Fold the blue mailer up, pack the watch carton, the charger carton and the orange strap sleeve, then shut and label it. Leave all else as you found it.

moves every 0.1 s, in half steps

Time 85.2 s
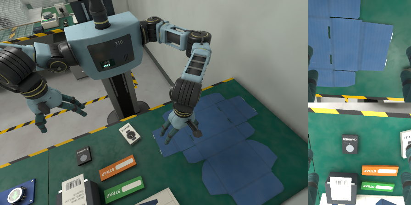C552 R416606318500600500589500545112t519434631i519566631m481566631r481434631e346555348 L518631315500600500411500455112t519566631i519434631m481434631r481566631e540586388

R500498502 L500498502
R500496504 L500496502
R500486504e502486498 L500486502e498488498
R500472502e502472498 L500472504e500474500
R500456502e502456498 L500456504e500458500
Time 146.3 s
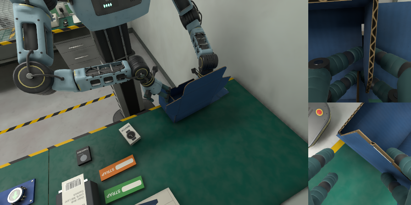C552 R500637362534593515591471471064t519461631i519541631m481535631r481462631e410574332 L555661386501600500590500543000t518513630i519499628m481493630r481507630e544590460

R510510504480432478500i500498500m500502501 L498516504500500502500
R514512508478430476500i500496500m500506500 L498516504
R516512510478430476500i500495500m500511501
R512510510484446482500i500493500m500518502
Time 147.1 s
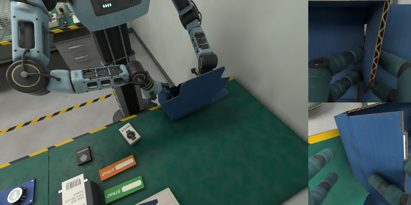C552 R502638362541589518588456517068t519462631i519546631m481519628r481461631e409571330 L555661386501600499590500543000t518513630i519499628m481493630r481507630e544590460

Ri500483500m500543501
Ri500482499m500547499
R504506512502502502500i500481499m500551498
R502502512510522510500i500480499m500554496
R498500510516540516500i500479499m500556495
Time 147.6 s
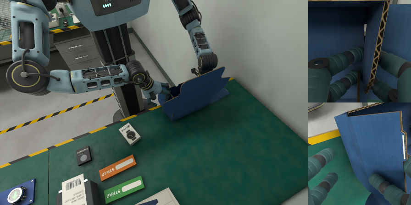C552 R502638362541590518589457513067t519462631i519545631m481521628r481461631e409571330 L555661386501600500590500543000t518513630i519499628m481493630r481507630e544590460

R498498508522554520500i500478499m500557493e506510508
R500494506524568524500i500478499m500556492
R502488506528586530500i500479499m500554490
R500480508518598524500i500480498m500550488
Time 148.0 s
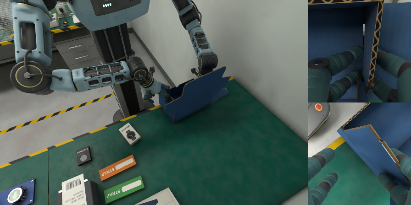C552 R500637362534593515592470473059t519462631i519537631m481537631r481461631e410573331 L555661386501600499590499543000t518513630i519499628m481494630r481507630e544590460

R494474514482590502500i500483499
R488468520446576478500i500489499m500535488
R482464524422564458500i500495500m500520492e508550546
R476462522426566446500i500498500m500507498e502556554
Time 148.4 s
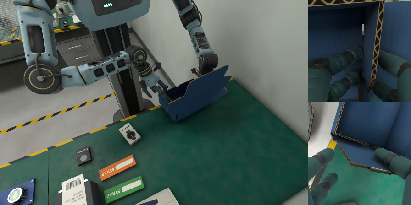C552 R498633364537591480570459441047t519462631i519524630m481571624r481461631e412579337 L555661386501600499590500543000t518513630i519499628m481493630r481507630e544590460

R470470516460574442500i500506501m500495502e482552556
R468484508498580442500i500513501m500475507e462544550
R466502500532580448500i500513501m500469507
R472512496544568460500i500510500m500473505
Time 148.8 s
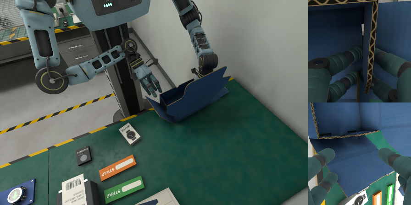C552 R493629365547574453525437426056t519462631i519533631m481555630r481461631e407587345 L555661386501600499590500543000t518513630i519499628m481493630r481507630e544590460

R482510494536544474500m500484501
Rm500492500
R496502498
hold
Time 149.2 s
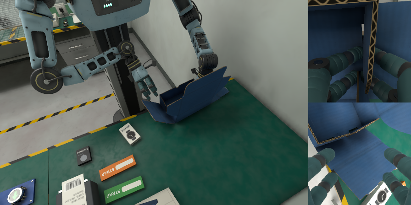C552 R491631364547576456503448414061t519462631i519538631m481540631r481461631e402588347 L555661386501600499590500543000t518513630i519499628m481493630r481507630e544590460

R500502500500502500500
hold
hold
R472488476504466514500
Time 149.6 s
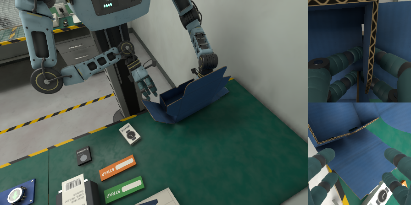C552 R491631364546576455502448414061t519462631i519538631m481539631r481461631e402588347 L555661386501600499590500543000t518513630i519499628m481493630r481507630e544590460

R442476452510432526500e414402416
R422480432510406536500e392366402
R422494428510398536500t500499500e400358420
R432512428506396532500e418370444
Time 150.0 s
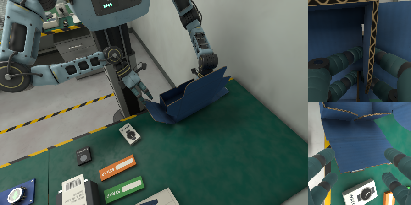C552 R481629356547586479546456423061t519462631i519539631m481539631r481461631e388571334 L555661386501600499590500543000t518513630i519499628m481494630r481507630e544590460

R444522428504394524500
R456534432504394514500
R466544440502394506500
R482556450498400498500
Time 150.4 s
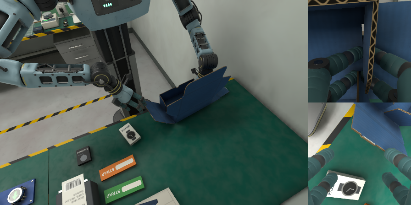C552 R472635347540591507586465463062t519461631i519539631m481539631r481461631e381557329 L555661386501600499590500543000t518513630i519499628m481494630r481507630e544590460

R498560462494406490500
R522554480490420486500
R544538498484432482500
R562514512482444480500
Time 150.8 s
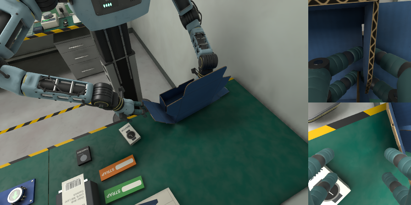C552 R474644343539589522590458508062t519461631i519539631m481539631r481461631e386557327 L555661386501600499590500543000t518513630i519499628m481494630r481507630e544590460

R574492522482450480500
R580480528484458480500
R584478532486464482500
R582484536492474484500e562512492
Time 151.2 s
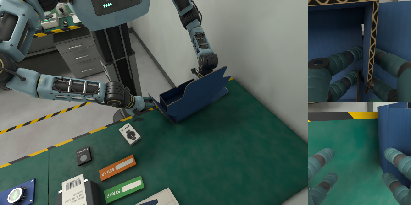C552 R486642346543587525580451535062t519461631i519539631m481539631r481461631e395560325 L555661386501600499590500543000t518513630i519499628m481494630r481507630e544590460

R578488538496482486500
R572498538500490488500
R566502536502496490500
R546506526
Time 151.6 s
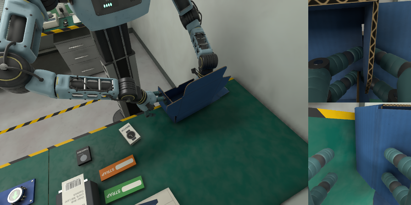C552 R499641352547584527573446542062t519461631i519538631m481538631r481461631e405563325 L555661386501600499590500543000t518513630i519499628m481493630r481507630e544590460

R524504514500500496500
R508502506
hold
Rm500502501
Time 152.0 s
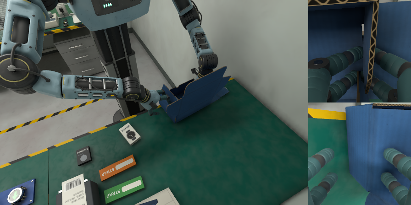C552 R501641354548583528572444542061t519461631i519537631m481537631r481461631e407564326 L555661386501600499590500543000t518513630i519499628m481494630r481507630e544590460

Ri500502501
R510504506502500498500t500503500i500496500m500496500r500504500
R524508514504500496500t500506499i500491499m500491499r500509499
R534512520504500494500t500512499i500482497m500482497r500518497
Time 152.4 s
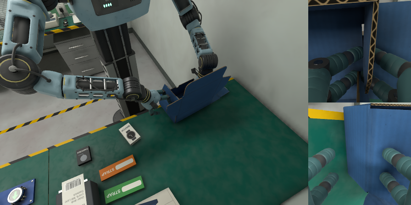C552 R503641355550582528571443541055t519463631i519534631m481534631r481464631e408565326 L555661386501600499590500543000t518513630i519499628m481494630r481507630e544590460

R536516522t500519496i500473493m500473493r500528493
R536516522498500500500t500513499i500484497m500485497r500517497
R534516520496500508500t500495502i500512503m500512503r500491502
R530516518492500514500t500492503i500520506r500486504
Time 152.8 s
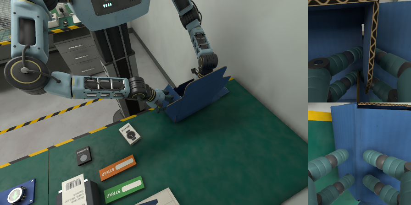C552 R508643358550582529571442541019t519478629i519512626m481512626r481483628e412567328 L555661386501600499590499543000t518513630i519499628m481494630r481507630e544590460

R524512514488500520500i500525507m500525507
R514506508486500524500t500502500i500514503m500514503r500498501
R504502500486502522500m500507502
R498502498490500518500t500505500i500497500m500497500r500505500 L498510504
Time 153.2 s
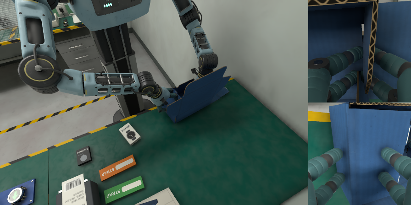C552 R511645359541588523576453544047t519472631i519535632m481535632r481472631e420567328 L555661386501600499590500543000t518513630i519499628m481493630r481507630e544590460

R494506498492500514500t500504500i500489499m500491499 L500502506
R494512498494500510500t500505500i500488499m500488499r500505500 L500496506
R494518498494500510500t500504500i500487499m500487499r500505500
R496526500492500514500t500505499i500492498m500493498r500508498
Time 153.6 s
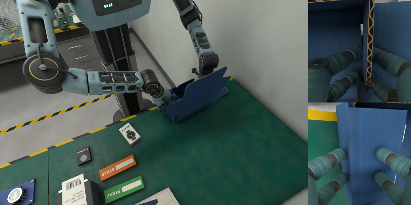C552 R510646359535592520579460546034t519477631i519527632m481527632r481477631e422567329 L556661386500600500590500543000t518513630i519499628m481493630r481507630e544590460

R498536502486500524500t500513496i500481494m500481494r500520493
R502542504482500532500i500484494m500484494r500518493
R504550504478500540500t500505498i500491497m500491497r500507498
R504540506480500532500t500498500i500498499m500498499r500499501e576502534
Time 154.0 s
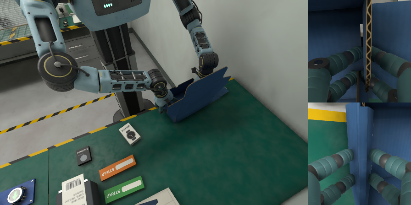C552 R510652358520597512584476549014t519487628i519517628m481517628r481488627e431568332 L555661386500600500590500543000t518513630i519499629m481493630r481507631e544590461

R502526504488500518500t500498500r500499501
R498512502498500502500t500501500i500499500m500499500r500503500
R496502500504500492500t500507499i500493499m500492499r500510498
R494498498508500486500t500508499i500491498m500491498r500512497
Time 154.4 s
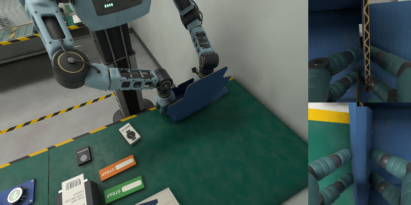C552 R510655359514599508585484549018t519485629i519519629m481519629r481485629e436568334 L556661387500600500590500543000t518513630i519499629m481493630r481507630e544590461

R494496500508500486500t500508498i500489497m500489497r500512496
R496496500508500486500i500487496m500487496r500512495
R496494500508500486500t500507497i500485495m500485495r500513495
R498494500508500486500t500508497i500484494m500484494r500514494
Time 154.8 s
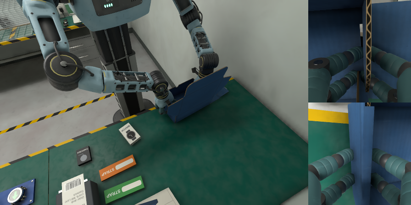C552 R510655359521597512584475548016t519487629i519519630m481519630r481487629e431568332 L556661386500600500590500543000t518513630i519499629m481493630r481507630e544590461

Ri500483493m500483493r500515493
Rt500509496i500482492m500481492r500516492
Rt500510496i500480492m500480492r500517492
R498498502i500479491m500479491r500518492
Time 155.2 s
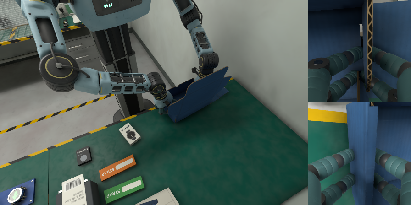C552 R510654358525596514583471548015t519488628i519519630m481519630r481488628e429569332 L556661386500600500590500543000t518513630i519499629m481493630r481507630e544590461

Rt500511496i500478490m500478490r500518491
Rt500512495i500477489m500477489r500520490
Ri500476489m500475489r500521490
Rt500513495i500475488m500474488r500522489
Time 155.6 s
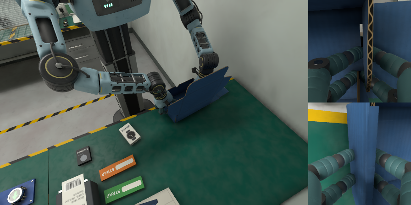C552 R510654358525596514583471548015t519488628i519519630m481519630r481488628e429569332 L556661386500600500590500543000t518513630i519499629m481493630r481507630e544590461

Rt500513494i500474487m500473487r500523488
Rt500514493i500473486m500473486r500524487
R498498500502500496500
R498498500504500492500t500515493i500476488r500525486
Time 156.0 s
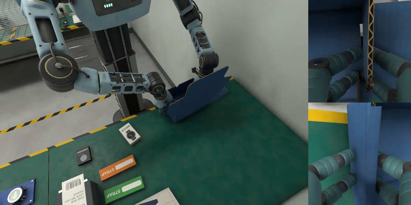C552 R509654358525596515583471548007t519490628i519512628m481512628r481490628e429569332 L556661386500600500590500543000t518513630i519499628m481493630r481507630e544590461

R498496500508500486500t500516493i500478489m500478489r500526485
R496494500510500482500
hold
R498496502i500477488m500477487r500523487
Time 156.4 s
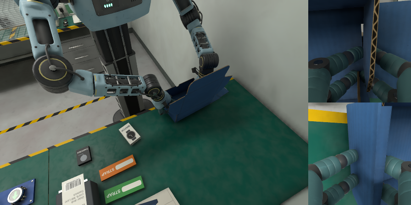C552 R509653358532593518580463546005t519492627i519513629m481513629r481493627e425569331 L556661386500600500590500543000t518513630i519499628m481493630r481507631e544590461

hold
hold
R502506504488500520500
R504512504478500540500
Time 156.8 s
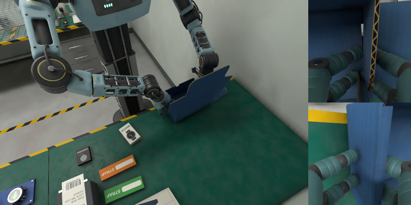C552 R509654358531593518581464546005t519493627i519513629m481513629r481493627e425569331 L556661386500600500590500543000t518513630i519499628m481493630r481507631e544590461

R506514504470500552500
R506512504470500550500
R506508504472500546500 L498508502
R504510504476500538500t500511495i500484492m500483492r500519490 L496518500
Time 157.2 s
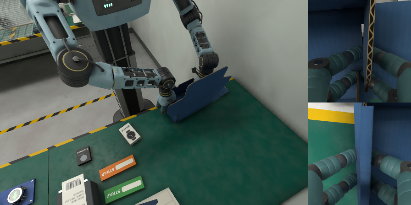C552 R510655358508600505586491550004t519491628i519511628m481511627r481492628e441568337 L556661386500600500590500543000t518513630i519499629m481493630r481507631e544590461

R500506502488500520500t500504498i500495498m500495498r500507497 L496518500
R498500500500500500500t500499500i500502501m500502501r500499500e504494498
R496490498t500498499i500504501m500504501r500498499
R496476498t500496500i500506501m500506501r500496500
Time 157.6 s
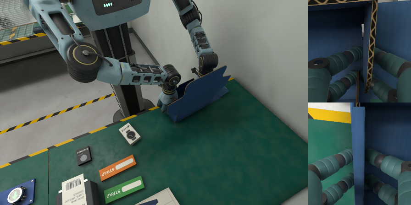C552 R510655359499600499587502550008t519489628i519512628m481513628r481489629e445567339 L556661386501600499590500543000t518513630i519499629m481493630r481507630e544590460

R494446498t500489501i500512502m500513502r500488501
R492420496t500487503i500513503m500513503r500487502
R484412488500500500500t500490502i500508502m500508502
R476426484
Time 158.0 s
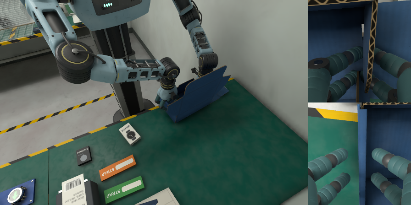C552 R509645358500600500587500550031t519477630i519524631m481525630r481478630e442562334 L556661386501600499590500543000t518513630i519499629m481493630r481507630e544590460

R474460484t500498501m500500501
R476494486
R484522492
R490534494
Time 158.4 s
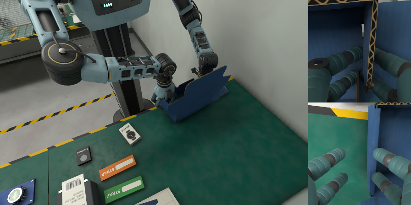C552 R505640356500600500587500550034t519475631i519524631m481525631r481476631e438561331 L556661386501600499590500543000t518513630i519499629m481493630r481507630e544590460

R496530498
hold
Ri500502502m500501500
hold
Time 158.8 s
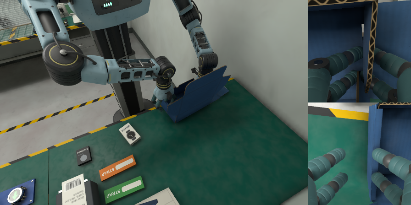C552 R505643356501600501587499550033t519475631i519523629m481524631r481476631e437562331 L556661386501600499590500543000t518513630i519499629m481493630r481507630e544590460

Ri500503502
Ri500503503
hold
Ri500504503
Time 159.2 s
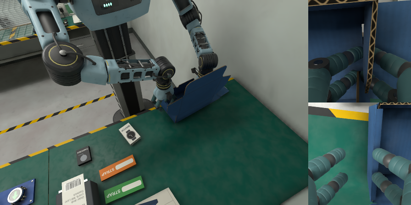C552 R505643356501600501587499550033t519475631i519524630m481525631r481476631e437562331 L556661386501600499590500543000t518513630i519499629m481493630r481507630e544590460

hold
Ri500504503
hold
Ri500505503
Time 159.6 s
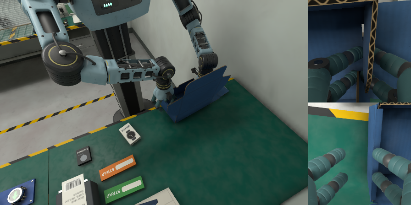C552 R505643356501600501587499550033t519475631i519524631m481525631r481476631e437562331 L556661386501600499590500543000t518513630i519499629m481493630r481507630e544590460

Lt500492497i500510495m500513494r500486494
L498512504t500497499i500504498m500505498r500495498
L500506506t500501500i500499500m500499500r500501500
L504498506502492502500t500503500i500497500m500497500r500503500
R494510496496498500500t500495500i500511503m500504500r500495501 L508490504502486502500t500505500i500495500m500495500r500505500
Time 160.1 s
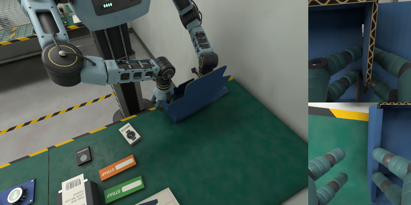C552 R505643356501600502587498550034t519475631i519525631m481525631r481476631e437562331 L556661387500600500589500545002t518514630i519496629m481491630r481509630e544590460

R466486482498480488500t500486500i500522502m500514500r500486501e452480470 L512472504t500515500i500479501m500482500r500518500
R432456466502456470500i500523500m500516500e388456442 L512452504500492500500t500514500i500479501
R404440436506438456500i500521499m500512500 L508430504t500508501i500483502m500487501r500512501
R394442410508430450500i500504499m500505500 L498414502t500500501m500495500r500505500
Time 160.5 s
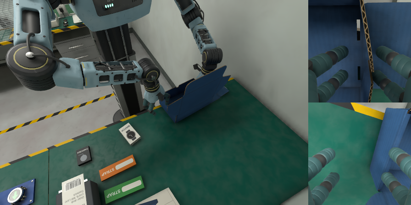C552 R495637349516599505571485568069t519462631i519546632m481539631r481463632e423557324 L558653387500600500587500549034t518528631i519477630m481476631r481525631e545589462

R416462378510426448500i500495499 L474422490
R456480354510424446500i500492499m500499500 L450446474
R520494342508426446500 L428494460
R574502348506430446500 L418540452i500499500
